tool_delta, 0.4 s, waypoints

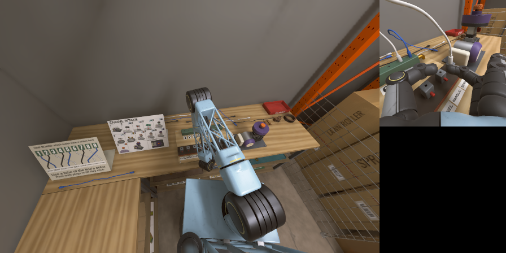R 300 900 525, 67 14 73, 73 8 -68, 19, tips 0 -23 158, 30 113 167, 0 19 161, -30 112 167. Base. Head 3 53. Camera 1003, 0 80 60, 100 0 0

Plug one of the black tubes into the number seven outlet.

R533443426502496509499t500502500i500511491m500500500r500512490
